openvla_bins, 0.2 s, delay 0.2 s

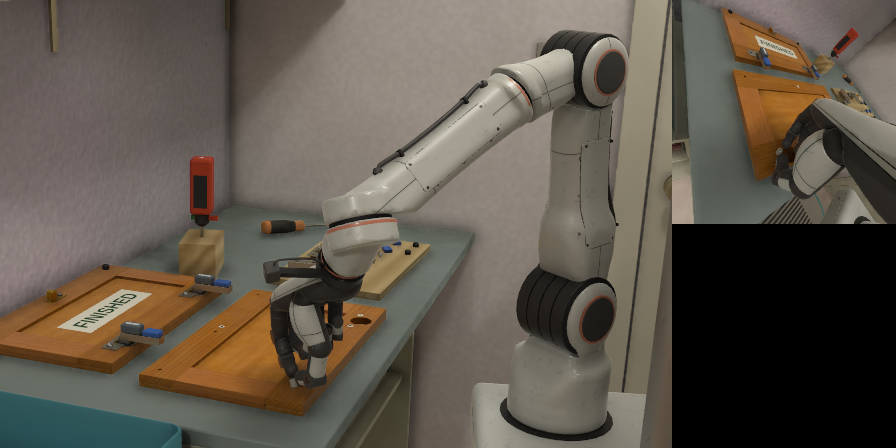R -51 221 1338, -1 97 23, -44 -22 87, 3, tips 24 48 155, 25 85 157, 9 61 105, -14 57 94, -31 55 84. Camera 1391, 3 -96 -26

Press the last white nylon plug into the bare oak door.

128 124 127 128 128 128 6 128 128 128 128 128 128 128 128 128 128 128 128 128 128 128
